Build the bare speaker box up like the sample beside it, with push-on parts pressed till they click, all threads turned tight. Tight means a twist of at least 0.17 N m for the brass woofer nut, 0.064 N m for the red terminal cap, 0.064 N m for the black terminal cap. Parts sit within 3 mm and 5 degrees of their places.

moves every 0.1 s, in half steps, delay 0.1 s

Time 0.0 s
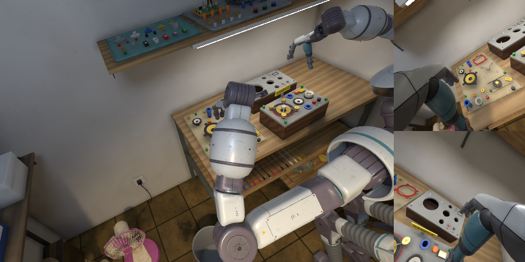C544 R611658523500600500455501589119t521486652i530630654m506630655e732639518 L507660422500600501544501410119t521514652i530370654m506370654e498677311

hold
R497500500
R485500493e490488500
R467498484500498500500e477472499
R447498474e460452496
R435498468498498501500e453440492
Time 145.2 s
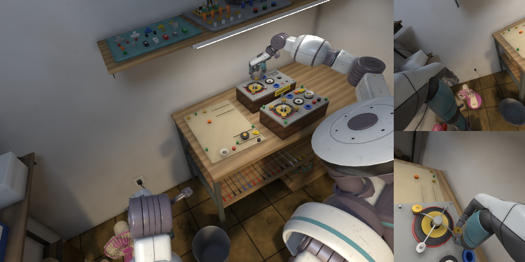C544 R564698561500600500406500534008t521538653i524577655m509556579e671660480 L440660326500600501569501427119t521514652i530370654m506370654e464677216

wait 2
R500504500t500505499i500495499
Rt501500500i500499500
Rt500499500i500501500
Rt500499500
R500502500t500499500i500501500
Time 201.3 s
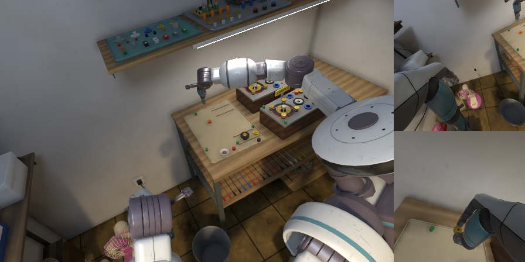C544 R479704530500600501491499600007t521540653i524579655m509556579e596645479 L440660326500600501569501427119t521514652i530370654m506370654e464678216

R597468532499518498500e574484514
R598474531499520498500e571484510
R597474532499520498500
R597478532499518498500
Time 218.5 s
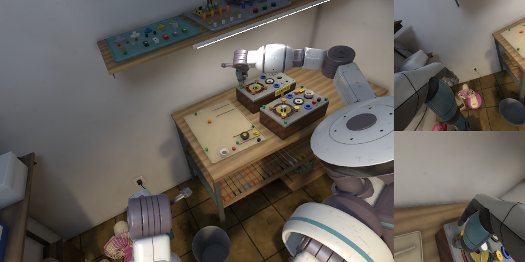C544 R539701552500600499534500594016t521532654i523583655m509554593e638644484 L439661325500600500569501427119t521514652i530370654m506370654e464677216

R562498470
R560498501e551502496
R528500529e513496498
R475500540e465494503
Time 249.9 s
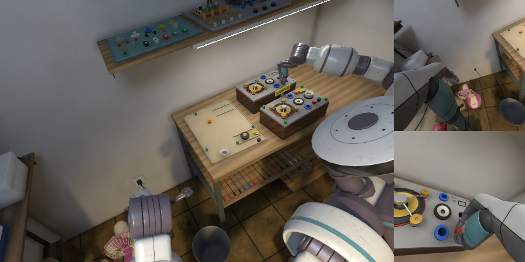C544 R601702549499600500505500600002t519541653i525574654m509554584e700662465 L440660325500600500569501427119t521514652i530370654m506370654e464677216

R503500500500548497500t506515496m500500497
Rt508517495i502487495m500501497
hold
R504498499499500498500t508518495i502487495m500501499
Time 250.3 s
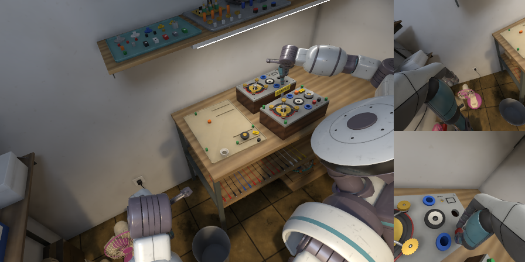C544 R600702549499600500541500591002t517541653i524573654m509555580e692660470 L440661326500600500569501427119t521514652i530370654m506370654e464677216

Rt506513497i501490497
R502500499t502505499i500497499
Rt499500500i499500500
Rt500499500i500501500
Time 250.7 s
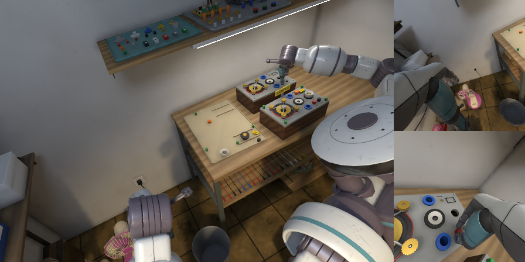C544 R600702549499600500541500591003t518541653i525573654m509555579e692660470 L440661326500600501569501427119t521514652i530370654m506370654e464677216

hold
Rt500499500i500501500
R500500500t500497500i499503500
Rt500497499
Rm500499501
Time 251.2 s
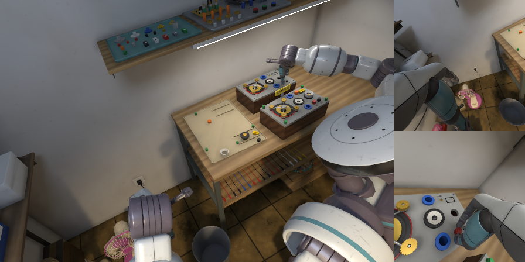C544 R601702549500600500541500591007t518538653i524576654m509556579e692660470 L440660326500600501569501427119t521514652i530370654m506370654e464677216

Rt502498500i500502500m500498505
R500500500500494500500t503499501i500502500m500499504
R500500500500468500500m500500509
R500500500500438500500i499502500m500500507
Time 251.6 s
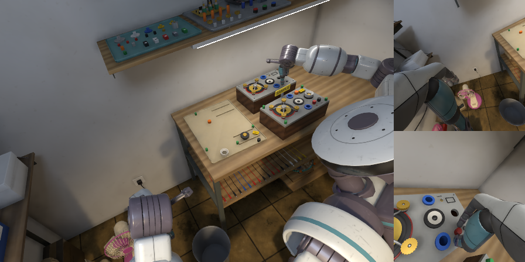C544 R601702549500600500539500592010t519535653i524578654m509554582e692660470 L440660326500600501569501427119t521514652i530370654m506370654e464677216

R502500499500424500500t501500500m500500504
R502500499501420502500m500500503
R500498500500420503500m500500503
R500500500500426503500
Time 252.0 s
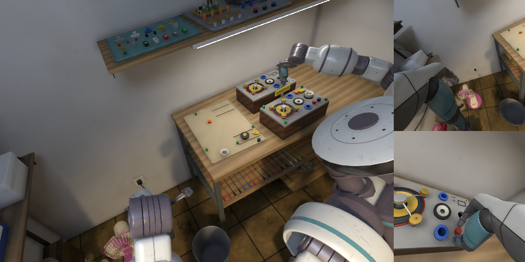C544 R601702549501600500491501600011t521535653i523580654m509554589e702662464 L440660325500600501569501427119t521514652i530370654m506370654e464677216

R498498501502452503500m500501503
hold
R500500500500496503500
R500500500t501502500
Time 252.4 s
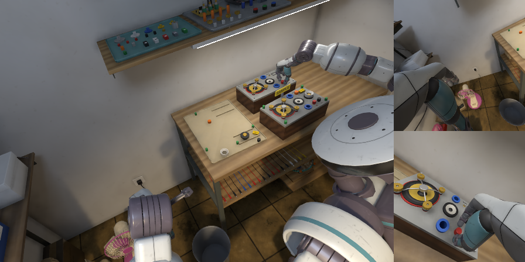C544 R601702549500600500457500590012t521535653i523581654m509554592e706663460 L440660326500600501569501427119t521514652i530370654m506370654e464677216

Rt500505500i500497500
hold
Rt500504500i500497500
Rt500499500i500496500
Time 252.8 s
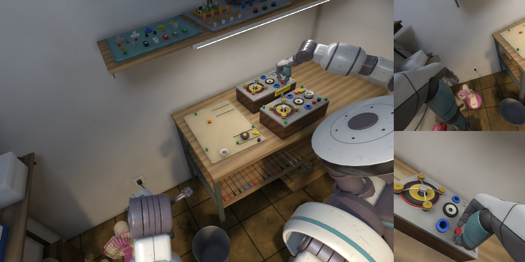C544 R601702549500600500456500590008t521539653i523579655m509555593e707663460 L440660326500600501569501427119t521514652i530370654m506370654e464677216

hold
Ri500496501
Ri500496500
Ri501495500
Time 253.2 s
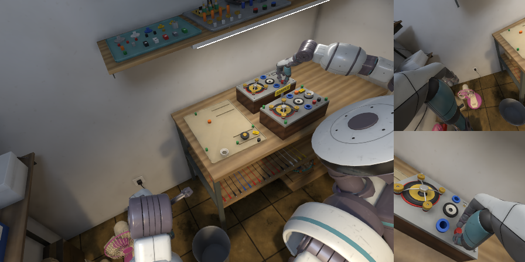C544 R601702549499600500456500590007t521538653i524575655m509555593e707663460 L440660326500600501569501427119t521514652i530370654m506370654e464677216

Rt501504499i501496498
Rt501511497i502490496m500500497
Rt502517495i503484494m500499496
R499500498500506500500t502517495i503483494
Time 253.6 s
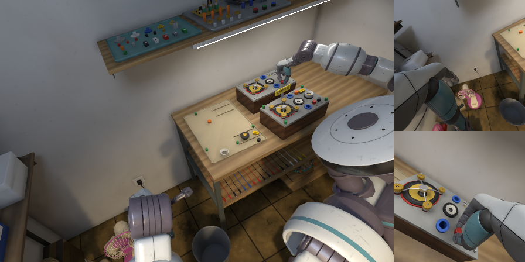C544 R601702549499600500456500590004t521540653i524573654m509555591e707663460 L440660326500600501569501427119t521514652i530370654m506370654e464677216

R499500498500532500500m500500496
R500500500499560498500m500500496e477490516 Le498500501
R500500500499576498500m500500496
R500498500502580499500m500500496
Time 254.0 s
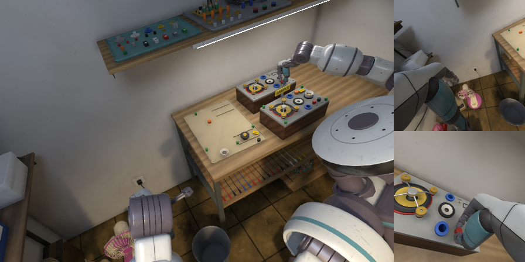C544 R601702549499600499484501599002t519541652i525572654m509554586e705663462 L440660325499600501569501427119t521514652i530370654m506370654e464677216

R500500500500582497500
R503498500499576498500t508515496m500500496
R502498499500548497500
R502498499500520497500t512515496m500500497
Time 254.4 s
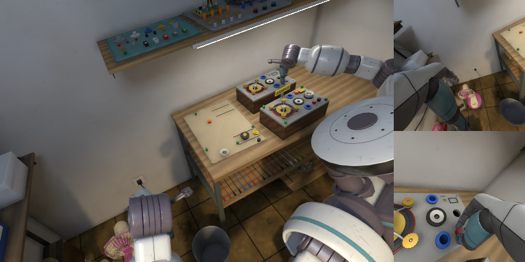C544 R600702549498600499537501593001t514541652i526571654m509554582e694661469 L440661326500600500569501427119t521514652i530370654m506370654e464677216

hold
Ri501486495m500501498
Rt507512497i501489496
R506498498t500504499i500496499m500500501
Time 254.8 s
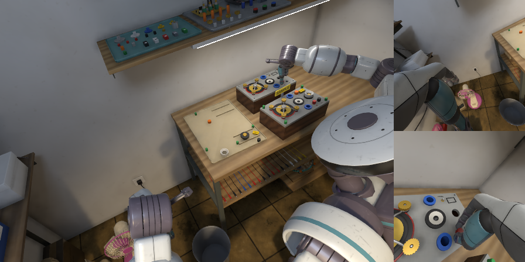C544 R600702549499600500540501591001t521542652i526571654m509555579e692661470 L440660326500600500569501427119t521514652i530370654m506370654e464677216

Rt496499500i500501500
Rt496499500
Rt497499500i500501500
Rt498499500
Rt499497499i500502499
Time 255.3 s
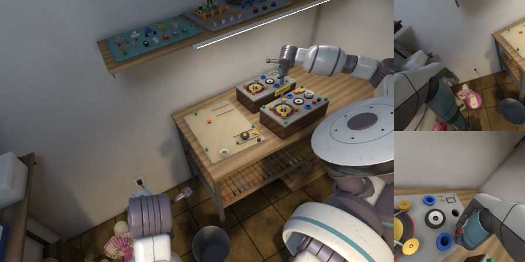C544 R600702549499600500541500591004t518539653i526573655m509555581e692660470 L440661326500600501569501427119t521514652i530370654m506370654e464678216

Rt499496499i499503499
hold
Rt500499500i500502500
R500498500t502501501i500503501m500499504
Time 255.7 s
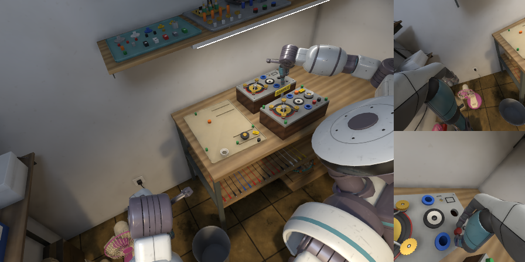C544 R601702549500600500541500591009t517536652i525576654m509555581e692661470 L440660326500600501569501427119t521514652i530370654m506370654e464678217

R500490500t503501501i499503501m500500507e500492500
R500480500t503500501i498503501m500500508e501488502
R500468500m500500508
R499460498t502498500i499503500m500500505
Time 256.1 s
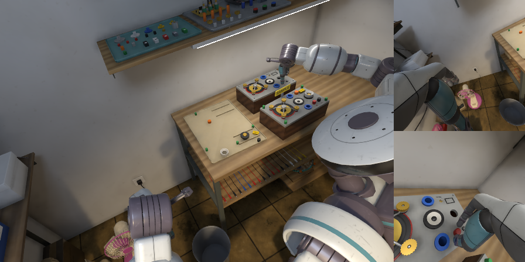C544 R601700549500600500541501591010t520536653i524579655m509554587e692659470 L440660326500600501569501427119t521514652i530370654m506370654e464677216

R495450493500494500500t501498500
R492446486499488498500m500501502
R482444471499478498500
R473450458500468497500
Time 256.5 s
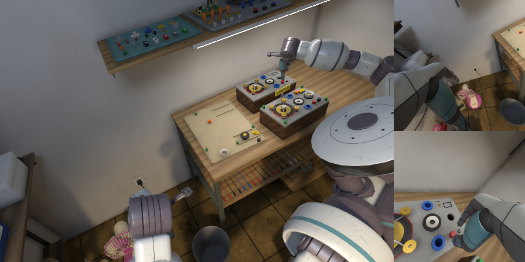C544 R600690547500600499537501593013t521534653i523582655m509554592e691658470 L440660326500600501569501427119t521514652i530370654m506370654e464678216

R471464452500462497500
R472476451498462497500
R472484451498462497500
R471488452500462497500
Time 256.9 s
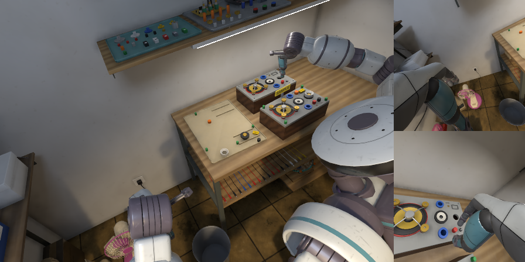C544 R594682538503600500512500599014t521534653i523582655m509555593e694657469 L440660325500600501569501427119t521514652i530370654m506370654e464678216

R471494452500462497500e516496488
R469496451499462498500
R471498449499462498500
R472500451499462498500
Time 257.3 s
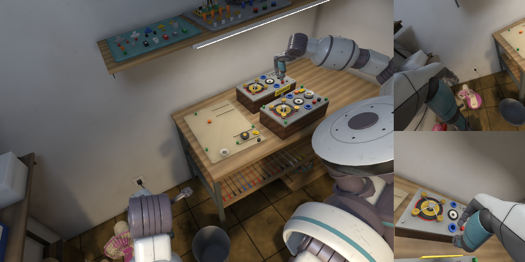C544 R588680527505600501484500599014t521534653i523582655m509555593e696656467 L440660326500600501569501427119t521514652i530370654m506370654e464677216

R472502451500462497500
R471504452500462497500
R469506451499462498500
R471506449499462498500
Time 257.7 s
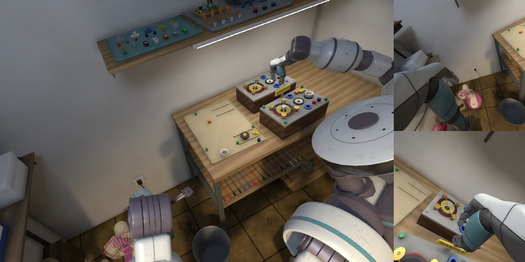C544 R582680517507600504457499590014t521534653i523582655m509555593e698657466 L440660326500600501569501427119t521514652i530370654m506370654e464677216

R472508451500462497500
R472508451502462499500
R472510451500462500500
R472510451500462497500
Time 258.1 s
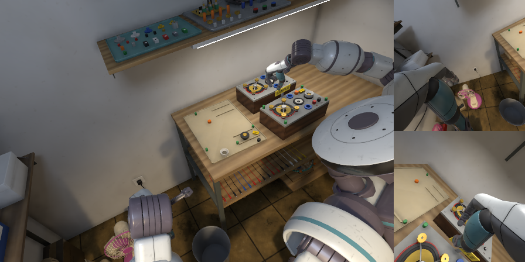C544 R576681506508599507434500575014t521534653i523582655m509555593e699658465 L440660326500600501569501427119t521514652i530370654m506370654e464677216

R472512451500464497500
R469512451502462499500
R471514449500462500500e502496499 Le500498500
R472514451500462500500
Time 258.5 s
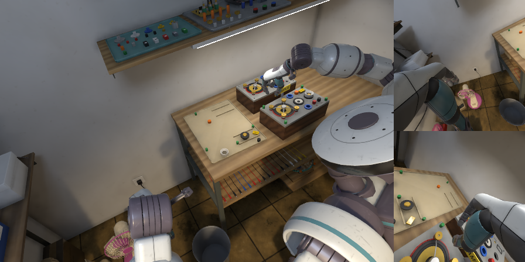C544 R570684496507599511416500554014t521534653i523582655m509555593e699658466 L440660326500600501569501427119t521514652i530370654m506370654e464677216

R472514451503462500500
R472518451502462499500
R472520451502462499500
R472520451502462499500
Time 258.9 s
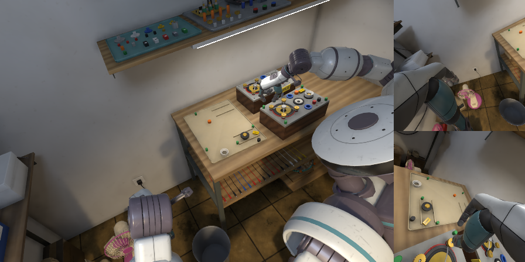C544 R564687485504599514404500528014t521534653i523582655m509555593e698658466 L440660326500600501569501427119t521514652i530370654m506370654e464677216

R472520451503462500500
R472520451501462502500
R472524451501462502500
R472528451503462500500e482498513
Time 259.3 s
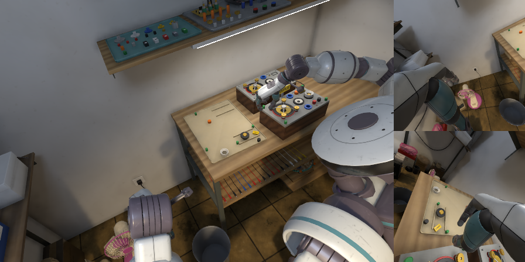C544 R558691475500599517400500500014t521534653i523582655m509555593e695659468 L440660326500600501569501427119t521514652i530370654m506370654e464677216

R472532451503462500500e480498514
R472534451501462502500e476500515
R472544451500462500500e474506516
R473554455501466502500e473508514
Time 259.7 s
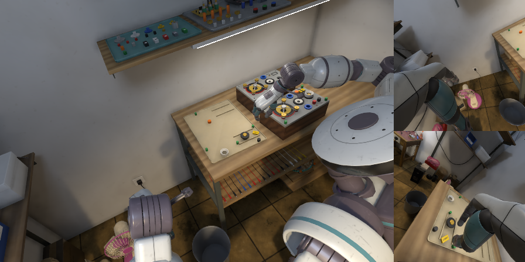C544 R552698464495598519404500472014t521534653i523582655m509555593e691659471 L440661325500600500569501427119t521514652i530370654m506370654e464677216

R483578470501476502500
R492592486500488500500
R499582496
R500558500
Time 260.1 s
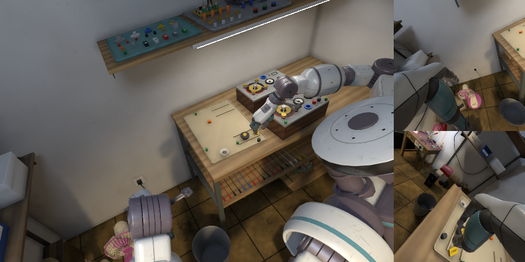C544 R548713457491598518411500455014t521534653i523582655m509555593e687662473 L440660325500600501569501427119t521514652i530370654m506370654e464677216

R500530500
hold
hold
hold
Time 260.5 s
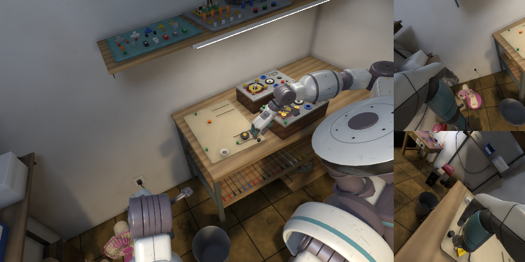C544 R548721457491598518411500455014t521534653i523582655m509555593e687664473 L440660326500600501569501427119t521514652i530370654m506370654e464677216

R501516502
R501530504
R500532503
R500524500
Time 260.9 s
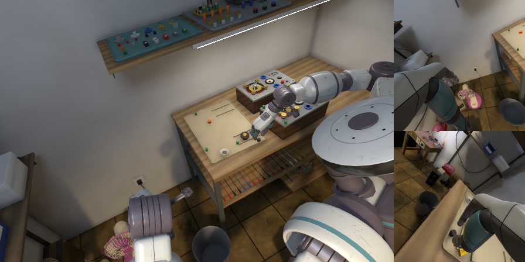C544 R548724458491598518411500455014t521534653i523582655m509555593e687665473 L440660325500600501569501427119t521514652i530370654m506370654e464677216

R502518499e500496500
R500512500
hold
R500502500
